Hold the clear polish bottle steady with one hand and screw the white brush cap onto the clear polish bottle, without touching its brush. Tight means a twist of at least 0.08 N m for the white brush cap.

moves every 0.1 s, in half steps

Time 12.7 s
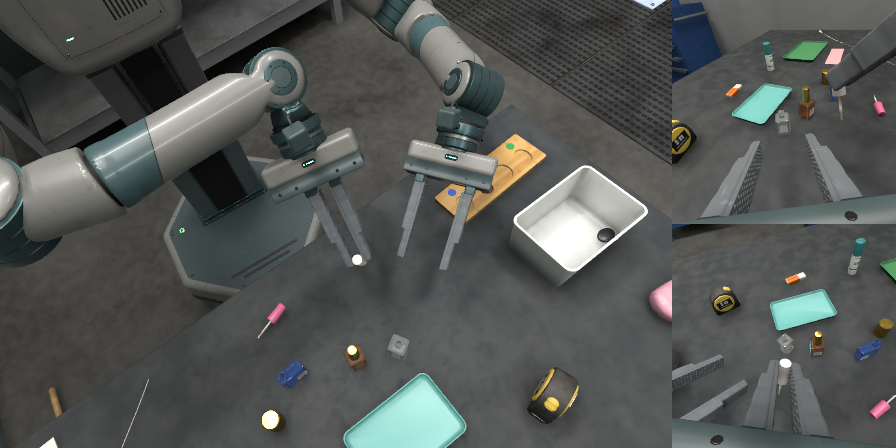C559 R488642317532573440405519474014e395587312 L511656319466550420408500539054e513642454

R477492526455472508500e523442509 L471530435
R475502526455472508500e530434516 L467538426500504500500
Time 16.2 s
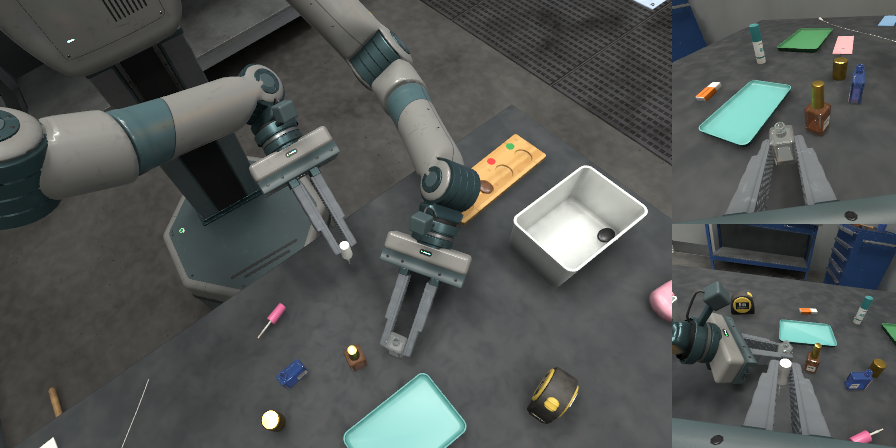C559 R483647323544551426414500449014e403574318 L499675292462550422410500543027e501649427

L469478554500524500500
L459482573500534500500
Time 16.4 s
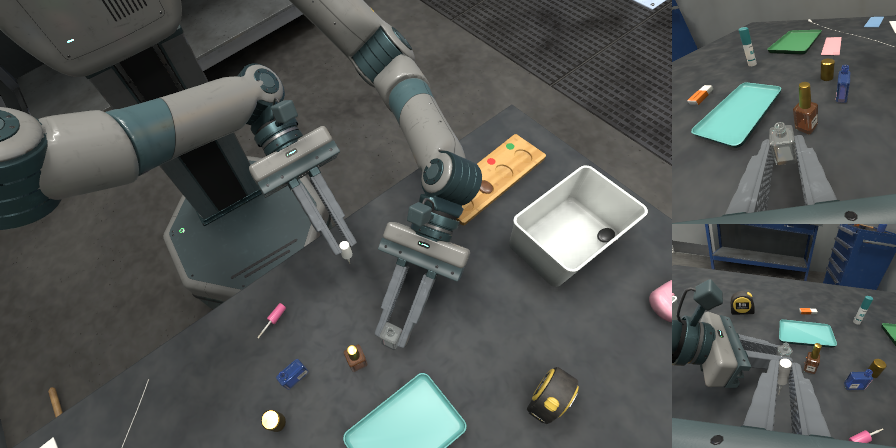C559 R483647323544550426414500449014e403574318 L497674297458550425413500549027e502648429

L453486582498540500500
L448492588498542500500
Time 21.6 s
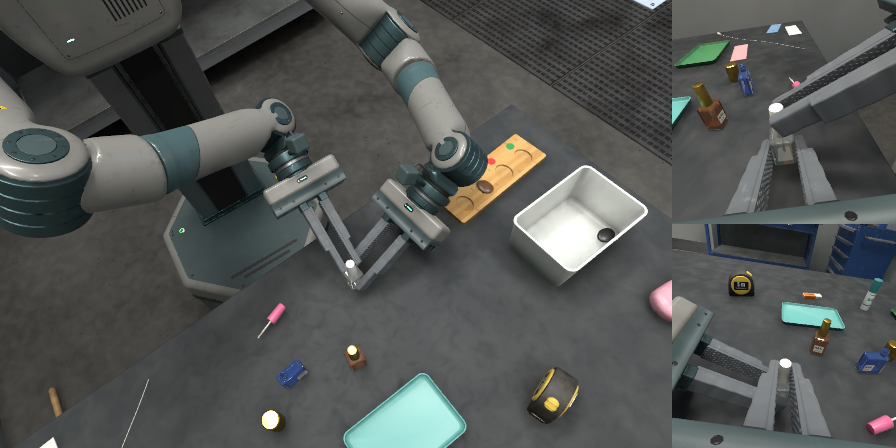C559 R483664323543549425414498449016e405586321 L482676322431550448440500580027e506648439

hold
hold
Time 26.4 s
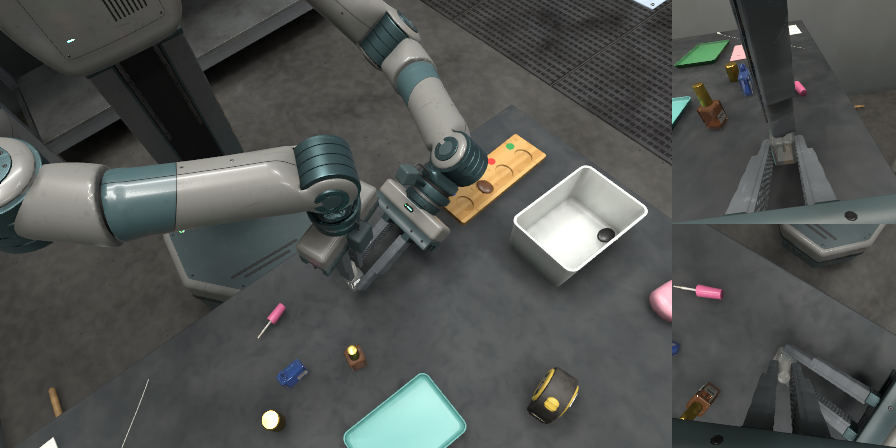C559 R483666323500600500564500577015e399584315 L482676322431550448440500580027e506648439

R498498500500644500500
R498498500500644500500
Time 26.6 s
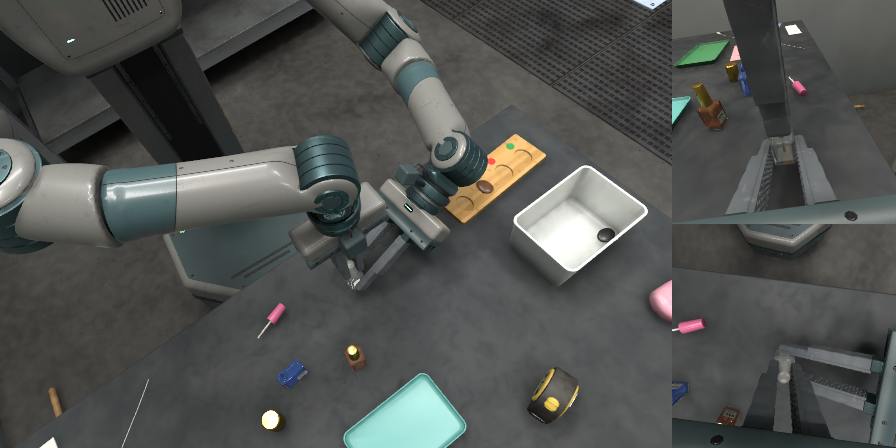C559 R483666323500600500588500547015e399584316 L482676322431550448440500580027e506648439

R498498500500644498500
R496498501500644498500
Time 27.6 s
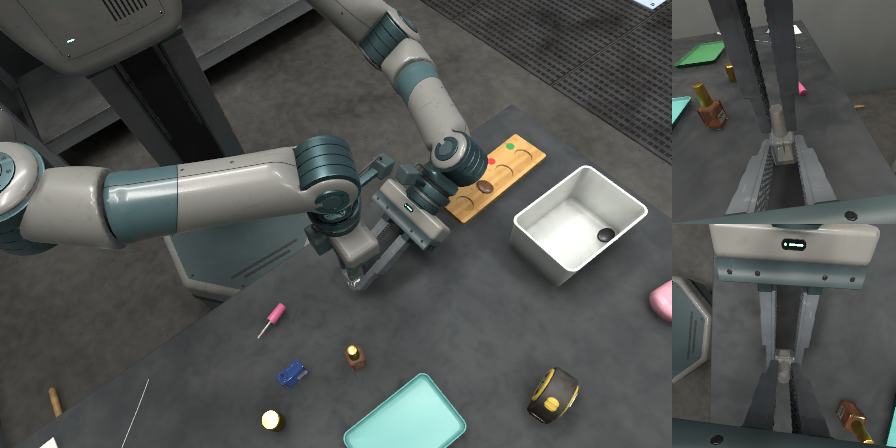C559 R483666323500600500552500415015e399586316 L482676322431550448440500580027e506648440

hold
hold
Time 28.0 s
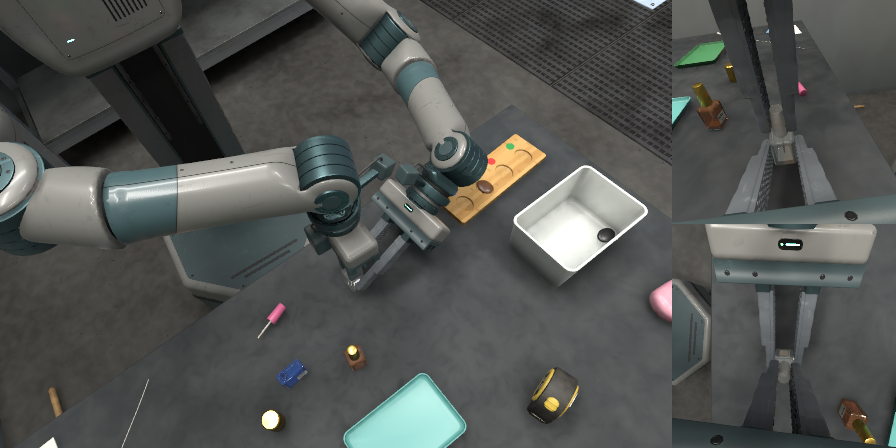C559 R483666323500600500551500414020e399586316 L482676322431550448440500580027e506648440

hold
hold
hold
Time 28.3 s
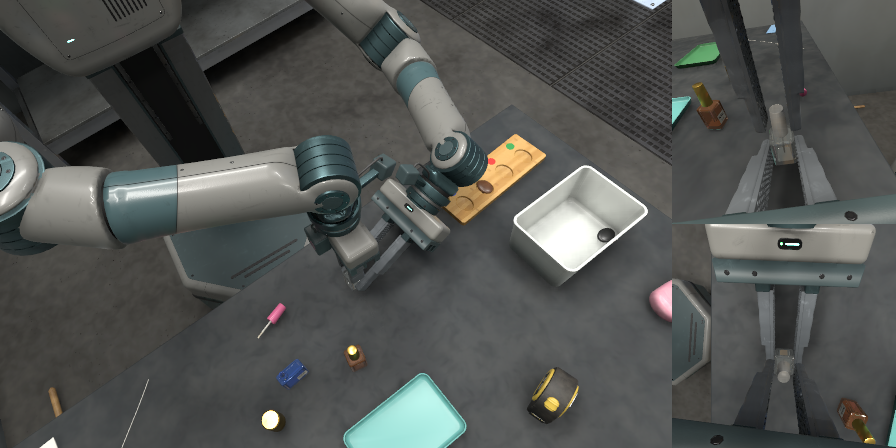C559 R483666323500600500551500414025e399585316 L482676322431550448440500580027e506648440

R496498501500484498500
R496498501500460498500
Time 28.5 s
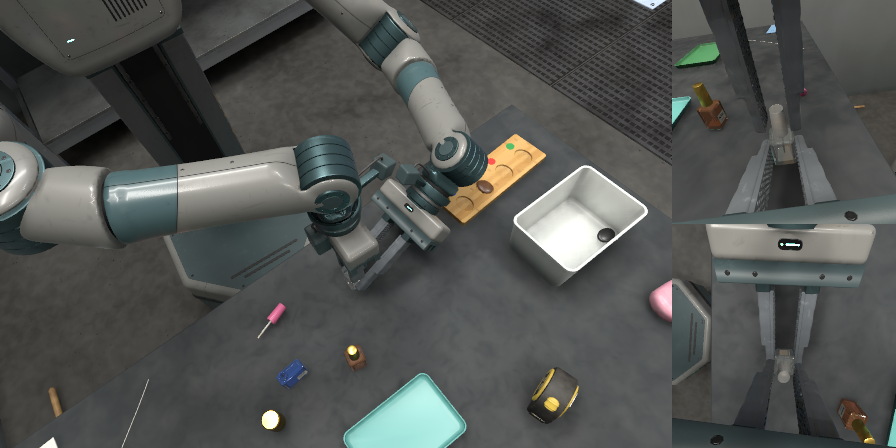C559 R483666323500600500552500415025e399585316 L482676322431550448440500580027e506648440

R496498501500426500500
R498498500500394500500
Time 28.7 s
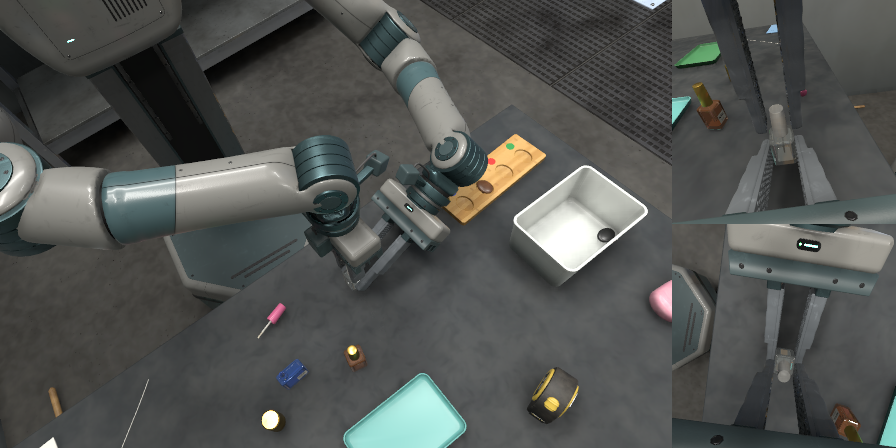C559 R483666323500600500565500424025e399585315 L482676322431550448440500580027e506648440

R498498502500370500500
R498498500500358500500
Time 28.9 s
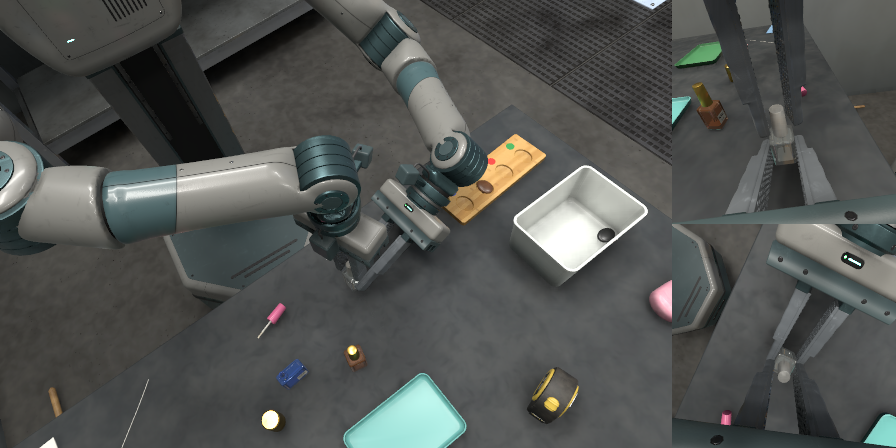C559 R483666323500600500586500449025e399585316 L482676322431550448440500580027e506648440

R496498501500354500500
R496498501500352498500
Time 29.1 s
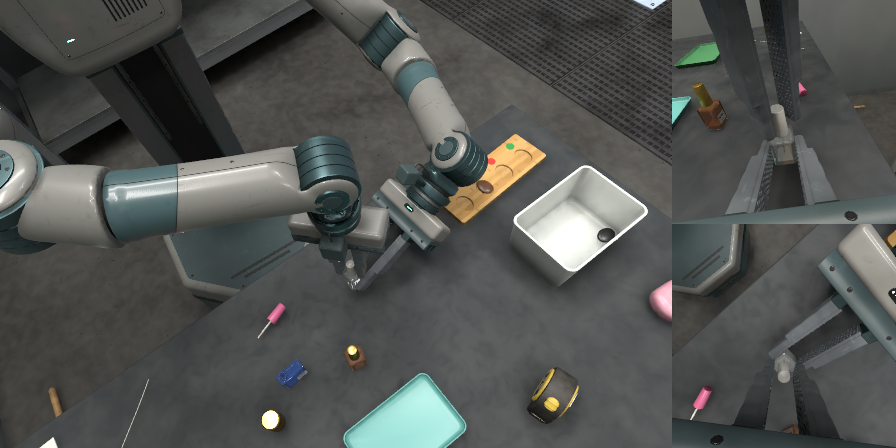C559 R483666323500600500599501486025e399585316 L482676322431550448440500580027e506648440

R496498501500352498500
R498498500500350500500
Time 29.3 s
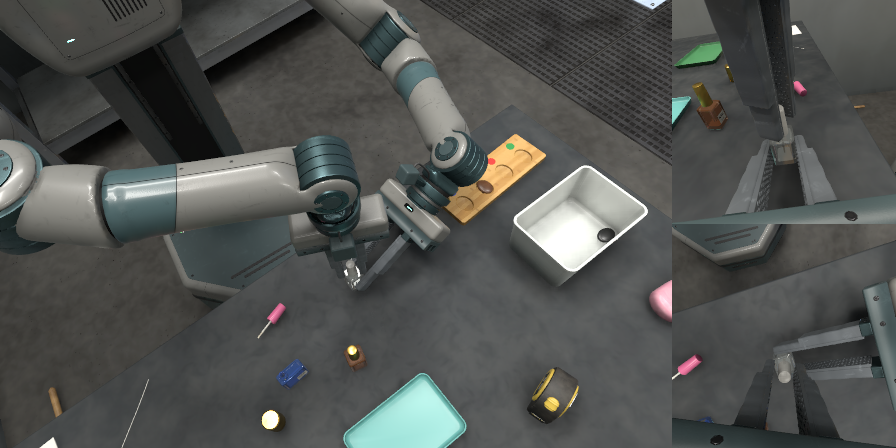C559 R483666323500600500597500526025e399584315 L482676322431550448440500580027e506648440

R498498500500350500500
R498498502500350500500
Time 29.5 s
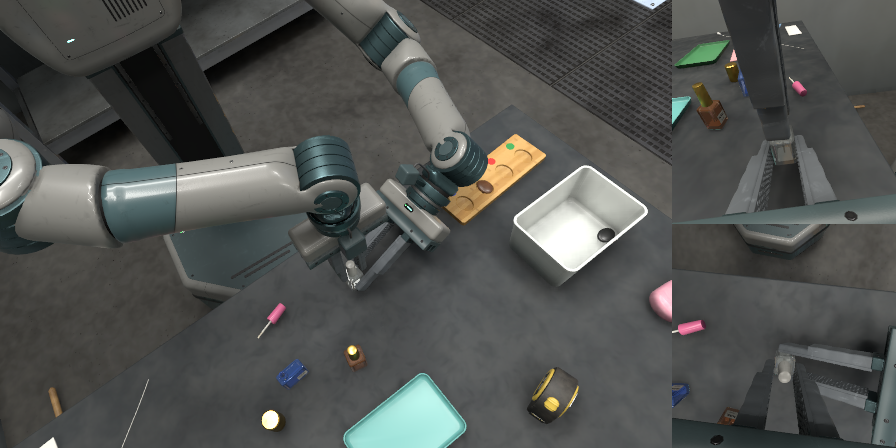C559 R483666323500600500579500562025e399584316 L482676322431550448440500580027e506648440

R496498501500352500500
R496496501500352500500
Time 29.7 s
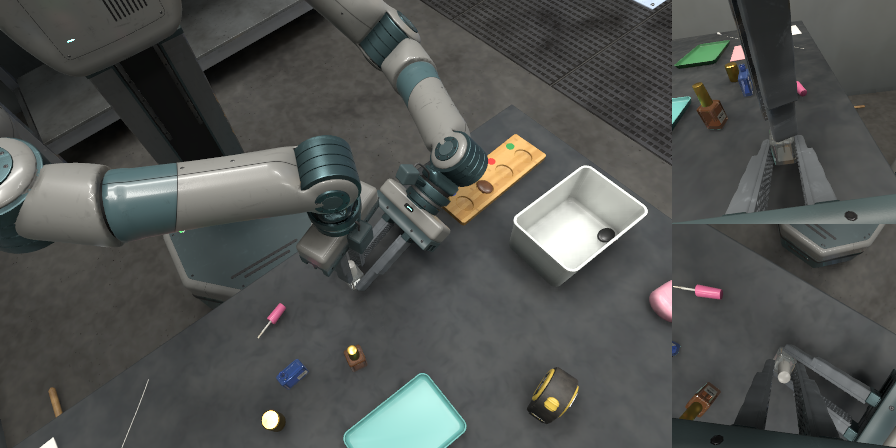C559 R483666323500600500548500588025e399584316 L482676322431550448440500580027e506648440

R496496501500352500500
R498496500500350500500
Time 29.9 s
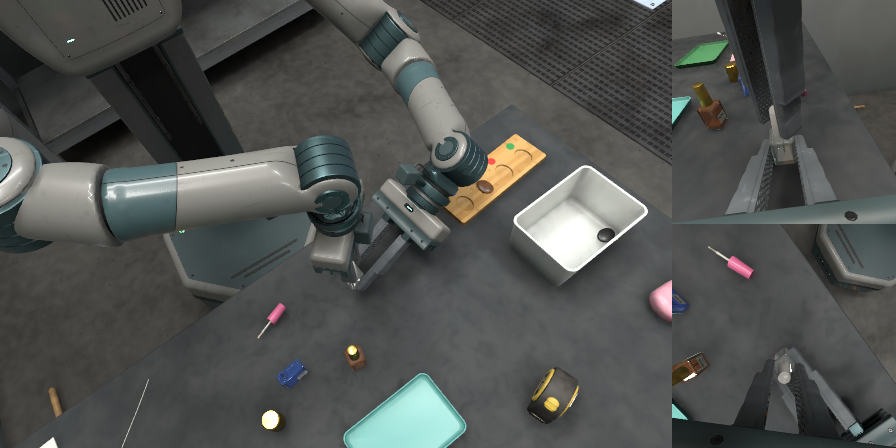C559 R483666323500600500510500599025e399583316 L482676322431550448440500580027e506648440

R498498500500350500500
R498498500500350500500
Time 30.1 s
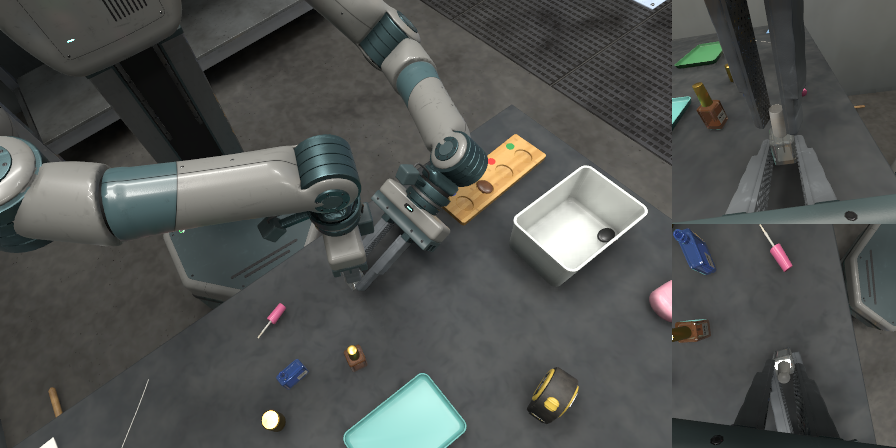C559 R483666323500600500470500595025e400583316 L482676322431550448440500580027e506648440

R496498501500350500500
R496498501500352500500
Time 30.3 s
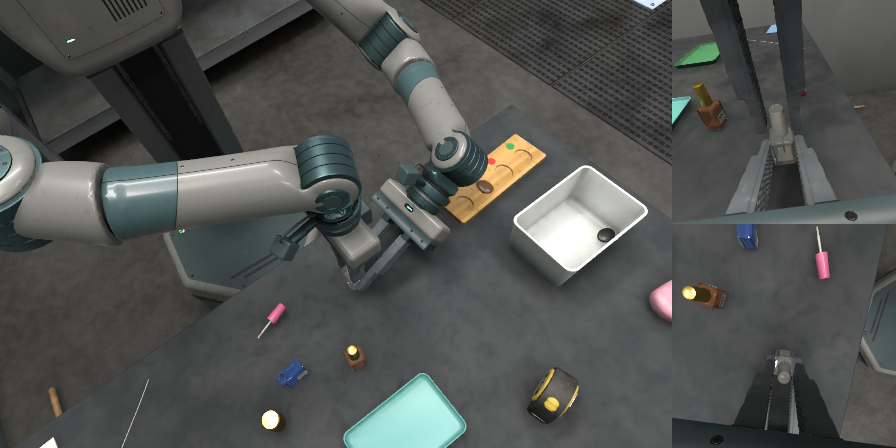C559 R483666323500600500435500576025e400583316 L482676322431550448440500580027e506648440

R496498501500352500500
R498498500500352500500
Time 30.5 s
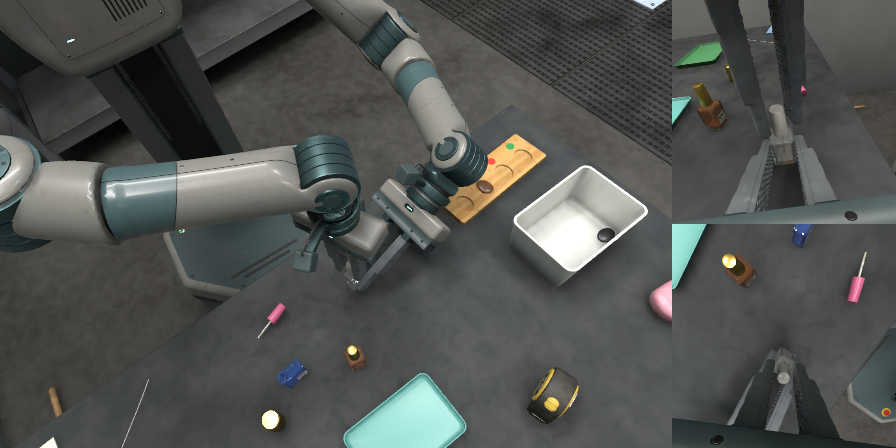C559 R483666323500600500411500545025e399583315 L482676322431550448440500580027e506648440

R498498500500350500500
R498498500500350500500
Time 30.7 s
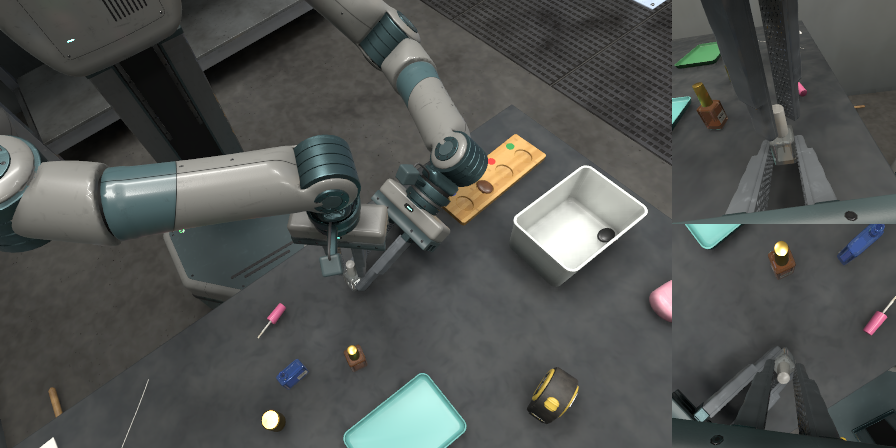C559 R483666323500600500400500506025e399583315 L482676322431550448440500580027e506648440

R496498501500362500500
R496496501500384500500
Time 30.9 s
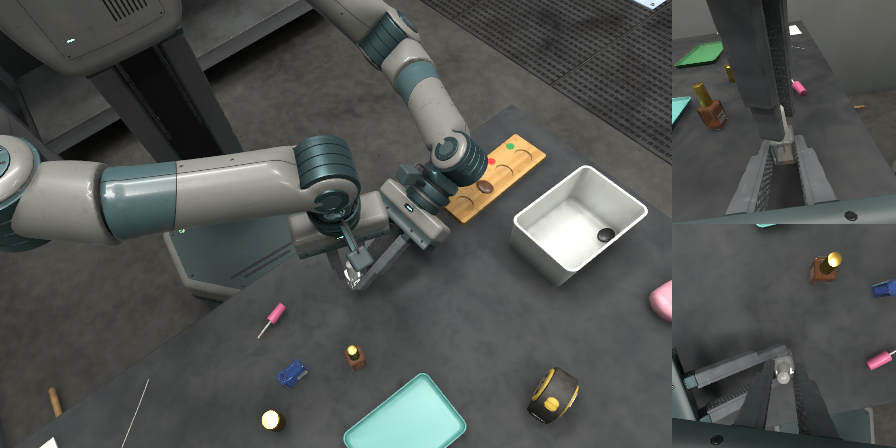C559 R483666323500600500405500467025e399583315 L482676322431550448440500580027e506648440

R496496501500416500500
hold
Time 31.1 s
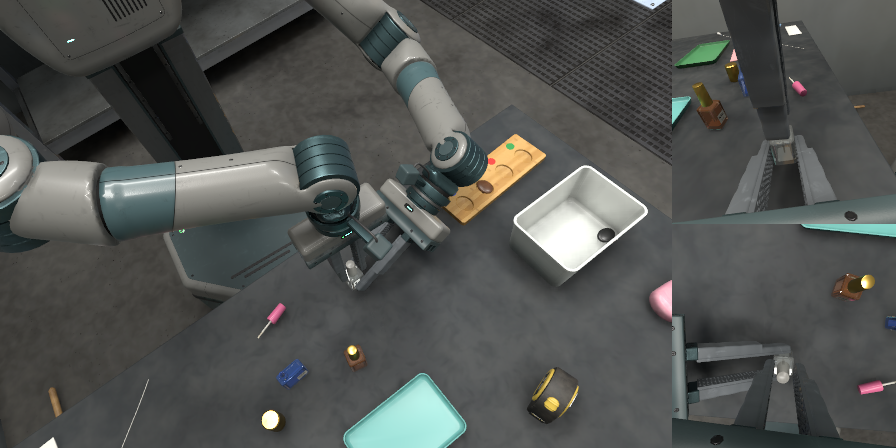C559 R483666323500600500418500443025e399582315 L482676322431550448440500580027e506648440

R498498502
R498498502500492500500
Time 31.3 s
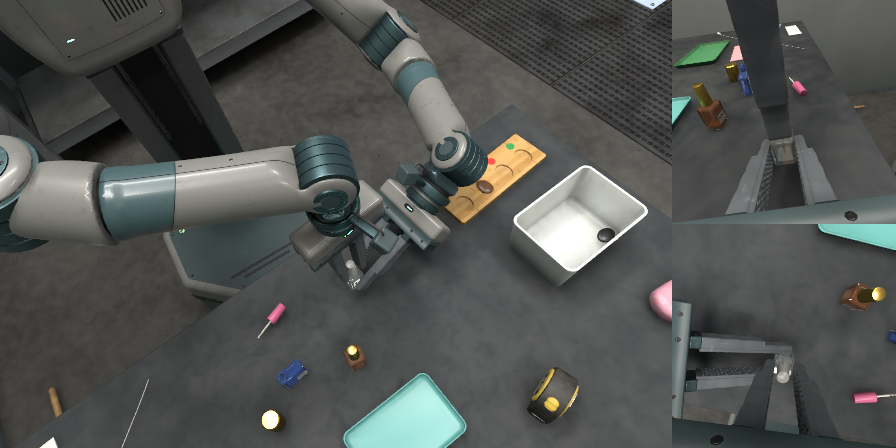C559 R483666323500600500423500436025e399582315 L482676322431550448440500580027e506648440

hold
hold
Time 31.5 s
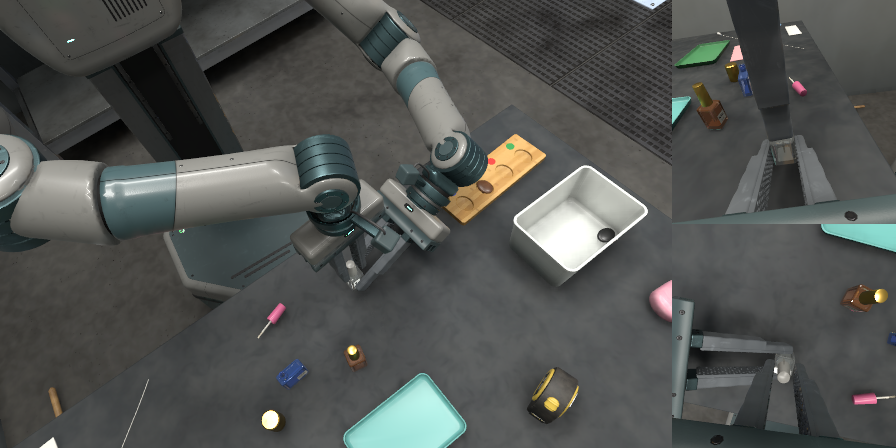C559 R483666323500600500424500435025e399582315 L482676322431550448440500580027e506648440

R496498501
R496498501500500500486
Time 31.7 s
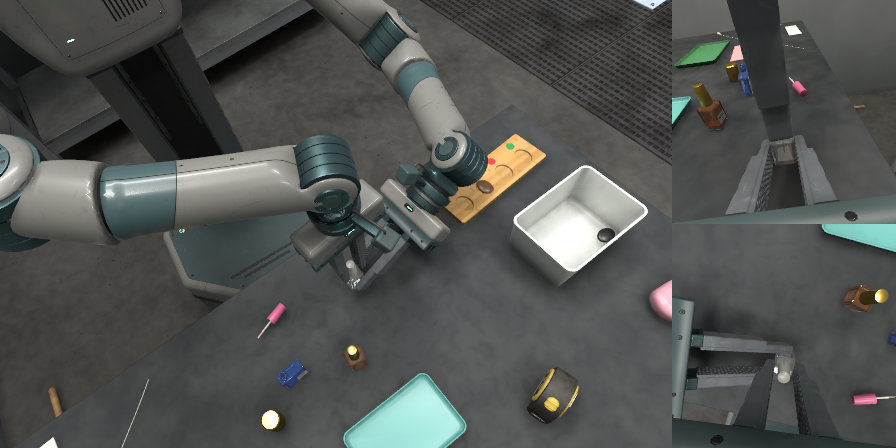C559 R483666323500600500424500435025e400582315 L482676322431550448440500580027e506648440

hold
hold
hold
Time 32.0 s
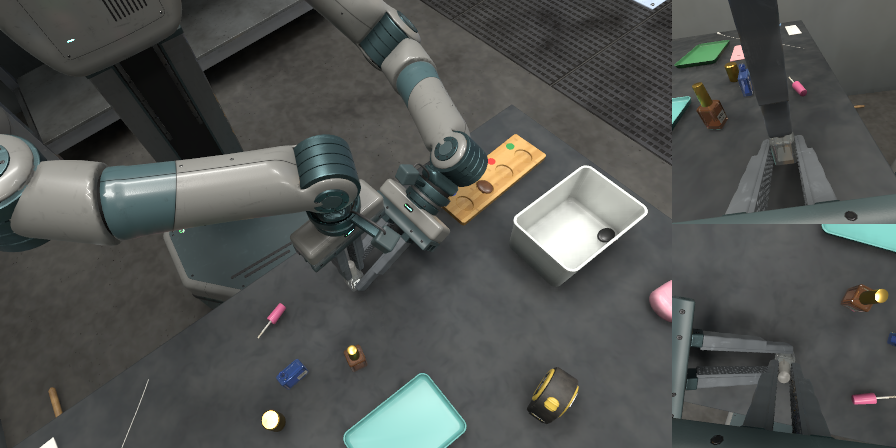C559 R483666323500600500424500435015e399582315 L482676322431550448440500580027e506648440

R496498501500514500500
R496498501500538500495
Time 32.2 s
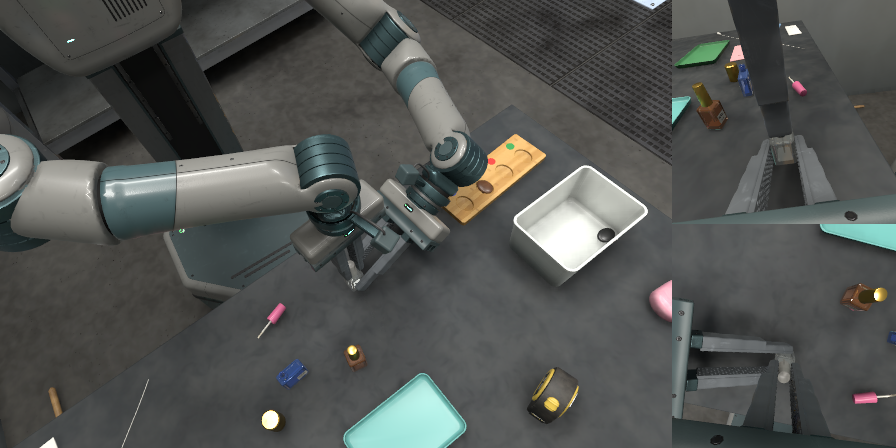C559 R483666323500600500422500438015e400582315 L482676322431550448440500580027e506648440

R496498501500572500500
R498498500500602500500
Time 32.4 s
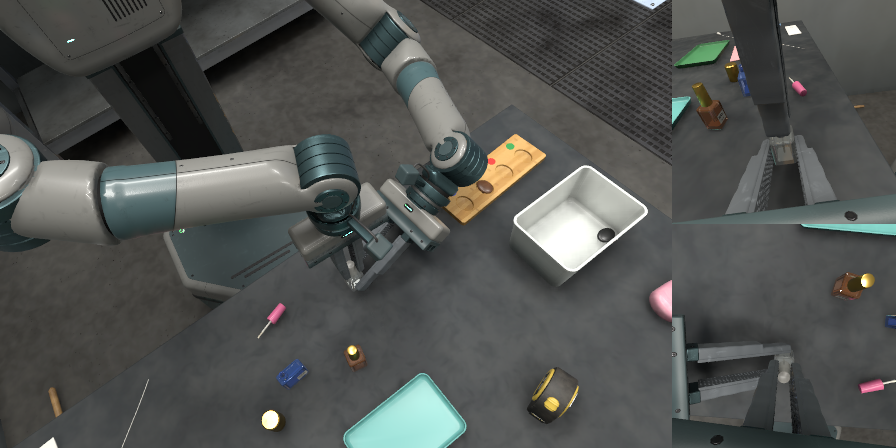C559 R483666323500600500411500454015e399582315 L482676322431550448440500580027e506648440

R498498500500624500500
R498498500500636500500
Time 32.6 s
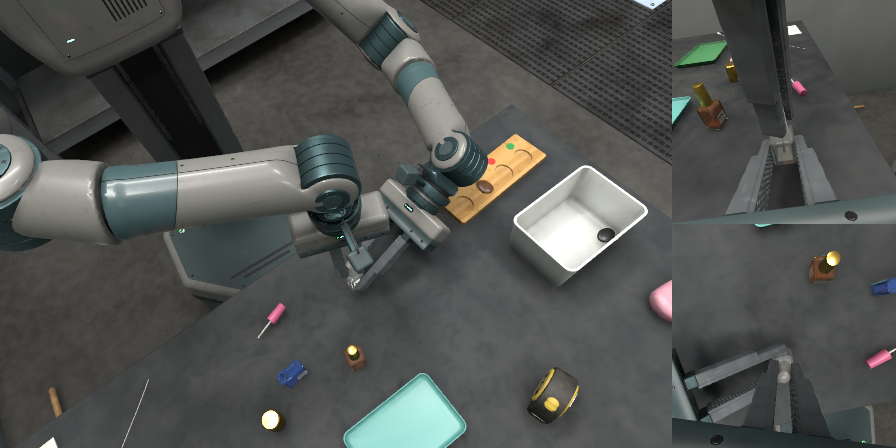C559 R483666323499600500401499486015e400583316 L482676322431550448440500580027e506648440

R496498501500642500500
R496498501500642498500
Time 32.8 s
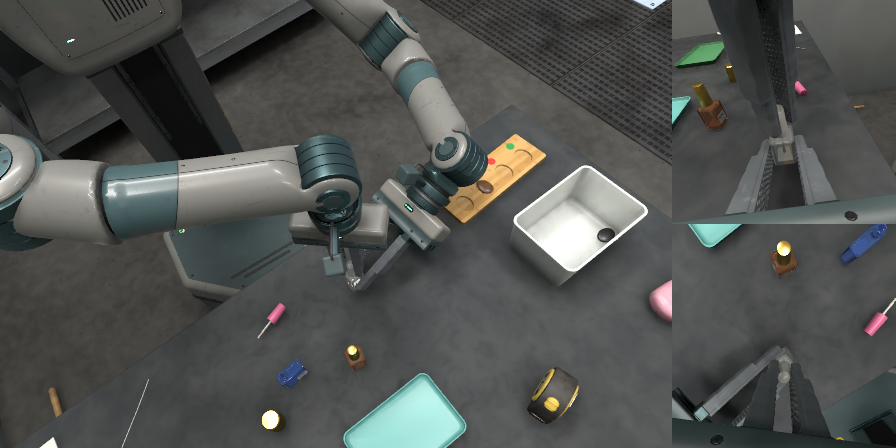C559 R483666323499600500403499524015e400583316 L482676322431550448440500580027e506648439

R496498501500642498500
R496498501500642498500
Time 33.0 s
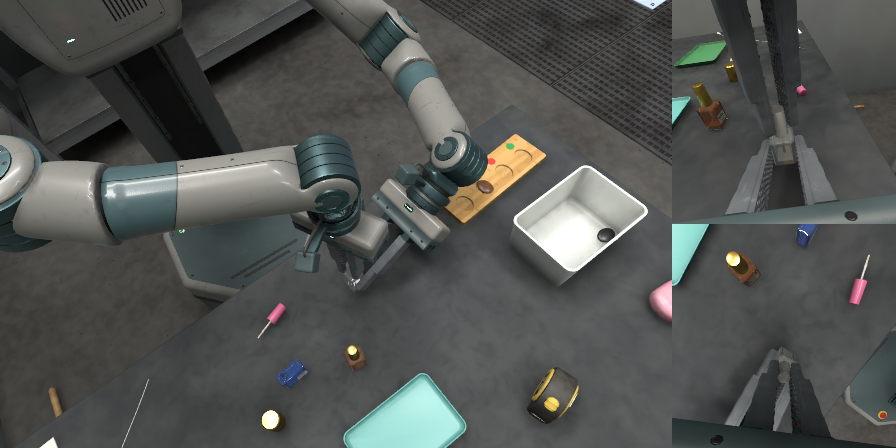C559 R483666323500600500419500559015e400583316 L482676322431550448440500580027e506648440

R498498500500644500500
R498498500500644500500
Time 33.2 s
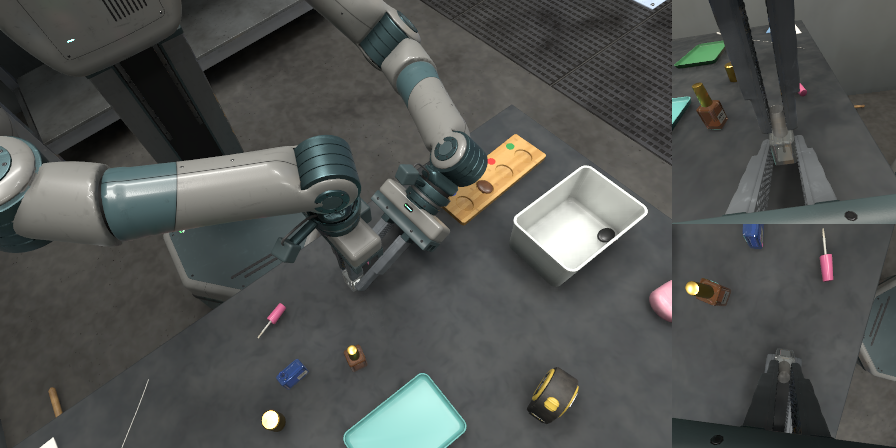C559 R483666323499600500447500585015e399583316 L482676322431550448440500580027e506648440

R498498500500644500500
R498498500500644498500
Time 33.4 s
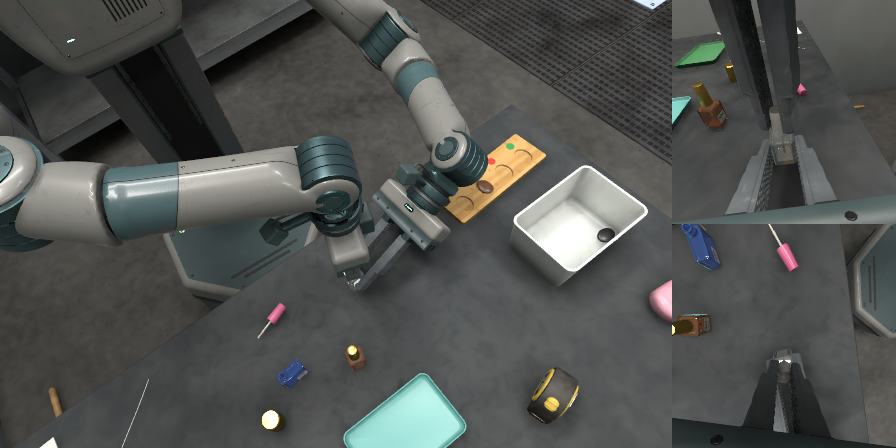C559 R483666323499600500484500599015e400583316 L483676322431550448440500580027e506648440

R496498501500644498500
R496498501500644498500
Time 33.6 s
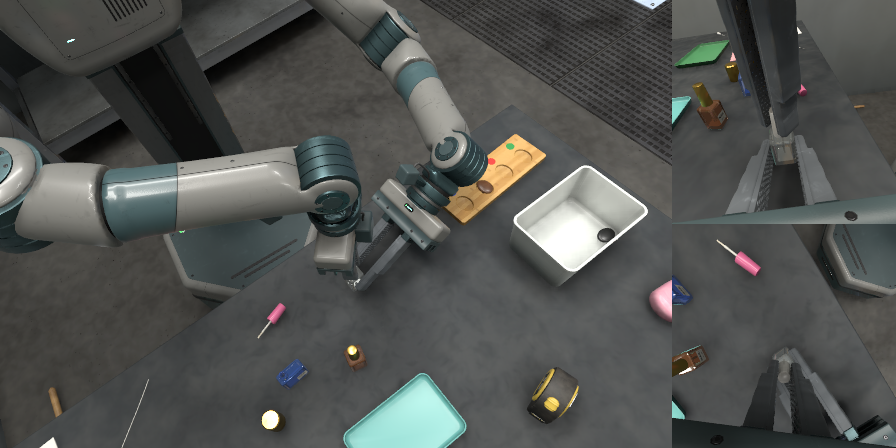C559 R483666323500600500522500598015e399584316 L482676322431550448440500580027e506648440

R496498501500642500500
R498498500500642500500
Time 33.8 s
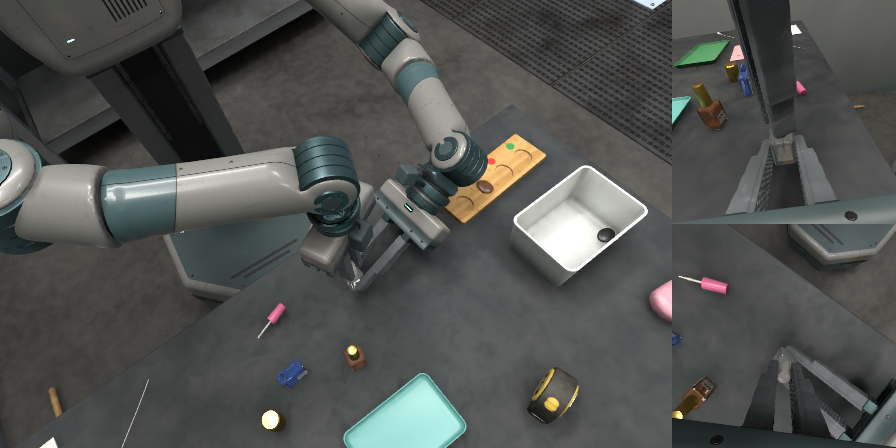C559 R483666323500600500557500582015e399584315 L482676322431550448440500580027e506648440

R498498500500642500500
R498498500500644500500
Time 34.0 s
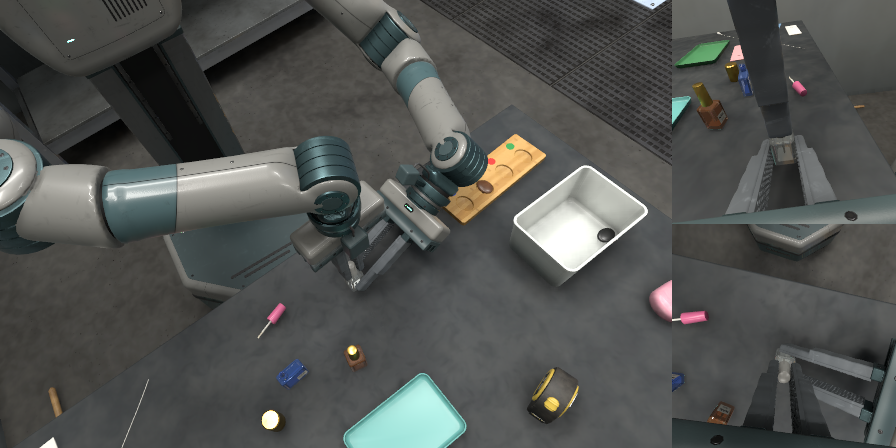C559 R483666323500600500584500555015e399584316 L482676322431550448440500580027e506648439

R498498500500644500500
R496498501500644500500
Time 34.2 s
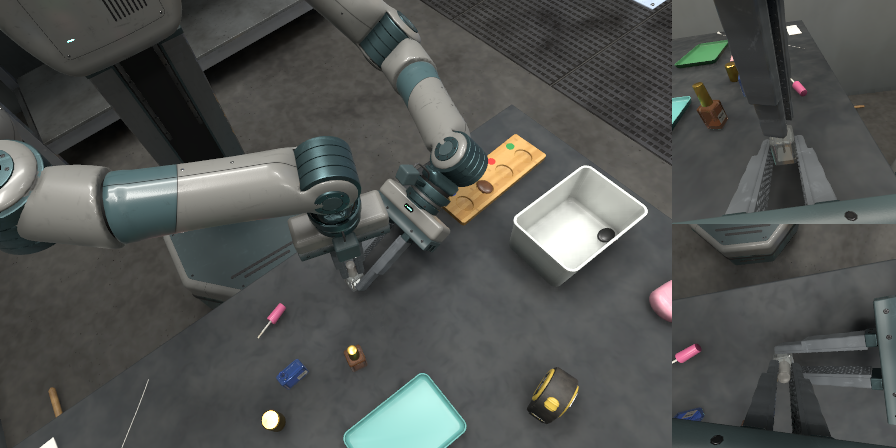C559 R483666323500600500598500519015e399585316 L482676322431550448440500580027e506648439

R496498501500644500500
R496498501500644500500
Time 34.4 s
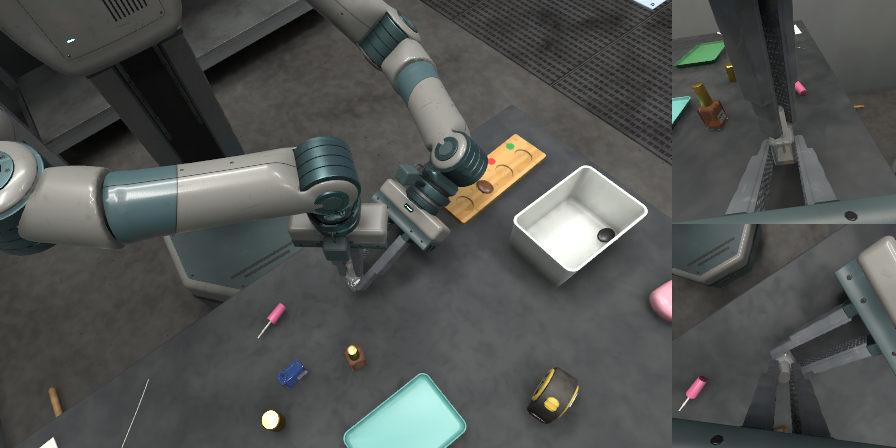C559 R483666323500600500598500480015e399585316 L482676322431550448440500580027e506648439

R498498500500638500500
R498498500500626500500
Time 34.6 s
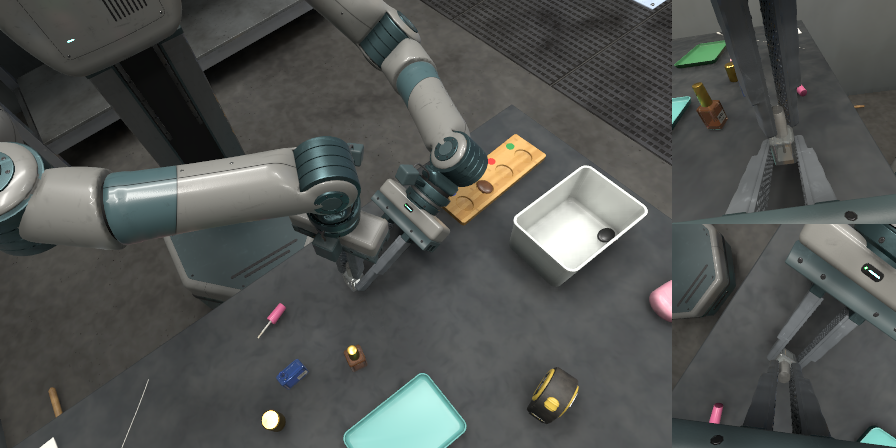C559 R483666323500600500584500446015e399585315 L482676322431550448440500580027e506648439

R498498500498606500500
R496498501498580500500
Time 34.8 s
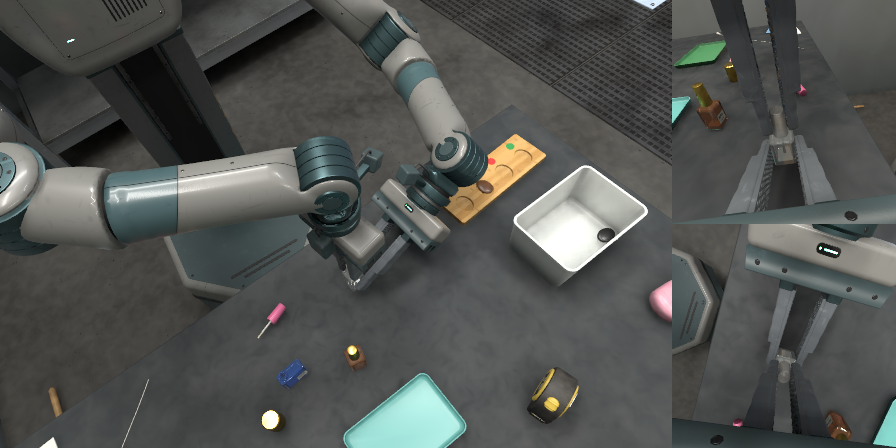C559 R483666323500600500565500424015e399586316 L482676322430550448440500580027e506648439

R496498501500552500500
hold
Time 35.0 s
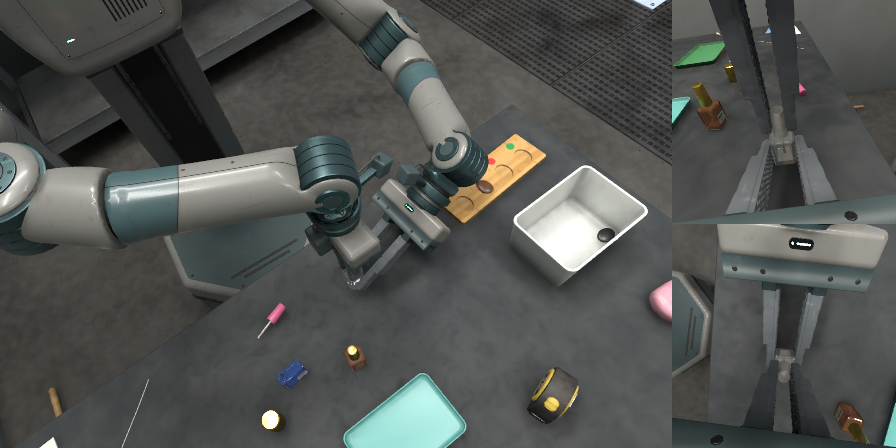C559 R483666323500600500555500416015e399586316 L482676322430550448440500580027e506648439

hold
R498498500
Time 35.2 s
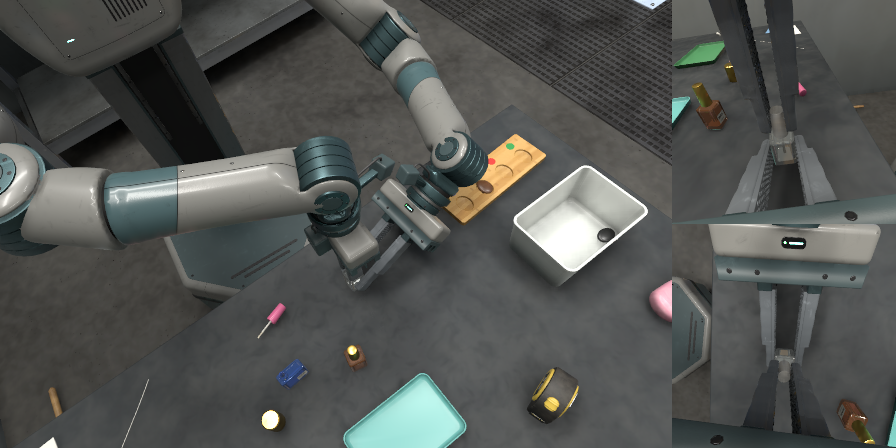C559 R483666323500600500552500415015e399586316 L482676322430550448440500580027e506648439

L498498500500498500500
hold
hold
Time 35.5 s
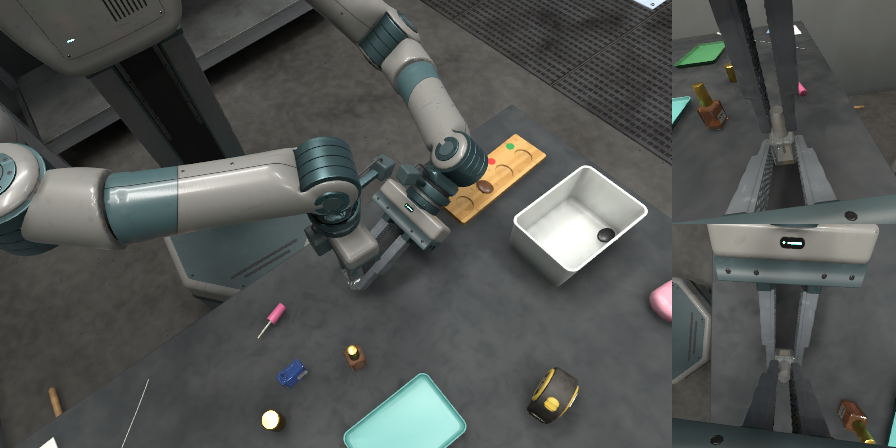C559 R483666323499600500552501415015e399586316 L482676322431550448440500580027e506648439

R498498500500502498518
hold
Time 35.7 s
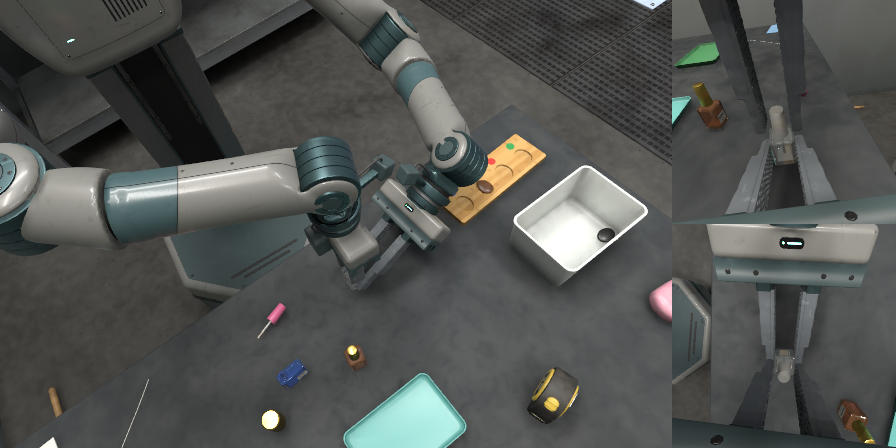C559 R483666323500600500552500415033e399586316 L483676322431550448440500580027e506648440

hold
hold
R496492501
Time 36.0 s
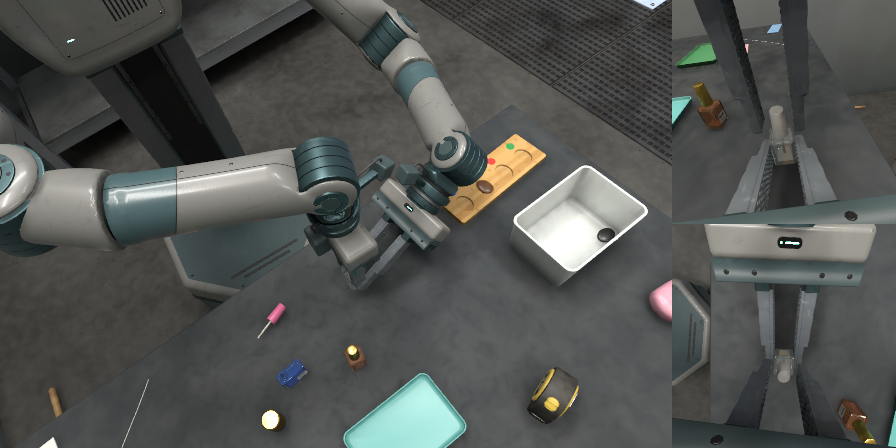C559 R483666323500600500551500414033e399586315 L483676322431550447440500580027e506648440

R496482501
R494464501500498498500
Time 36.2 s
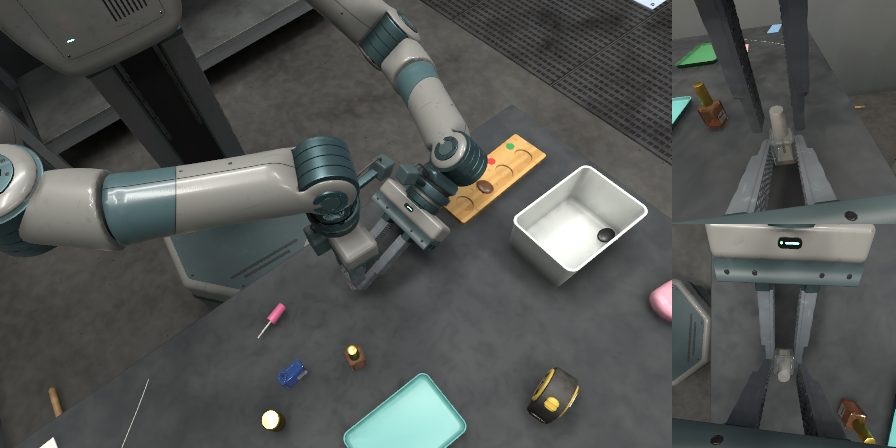C559 R483665323500600500551500414033e399586315 L483676322431550447440500580027e506648440

R492442502499494494500
R488428501497490486500 L498494498
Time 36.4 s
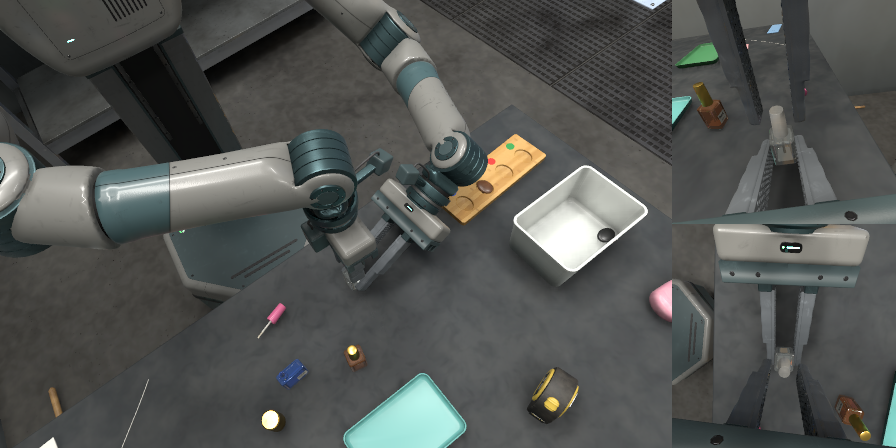C559 R483662323501600500552499415033e398584314 L483676322431550447440500580027e506648440

R484422500495484477500 L500486492500498500500
R479426499493478471500 L509480477500490500500
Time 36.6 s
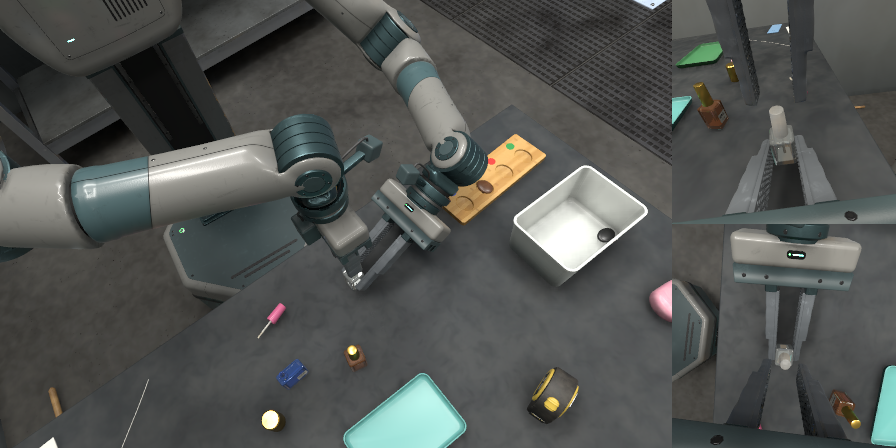C559 R482656323506600499555495417033e394581311 L483676322431550447439500580027e506648439

R472432502494476466500 L520478454500480500500
R466440502494474464500 L532480435500470498500
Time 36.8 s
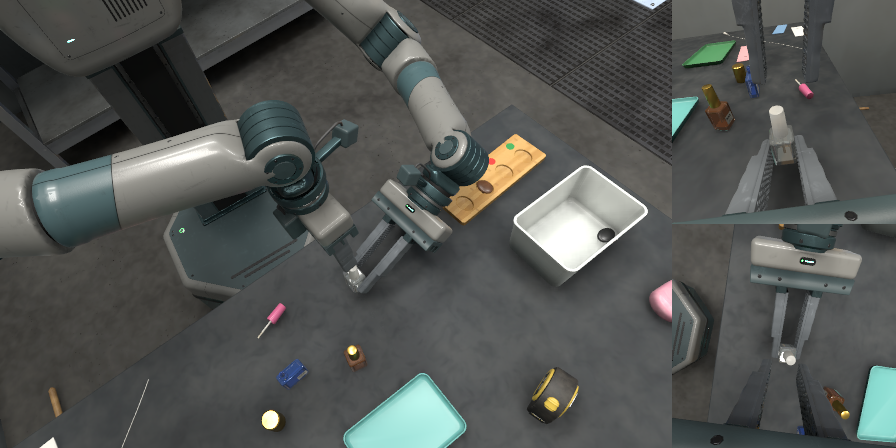C559 R480651323515599497560489421033e387578306 L484674319433550445437500577027e506648439

R460448503494474464500 L541484421500464498500
R454458504494474466500 L546490416500460498500
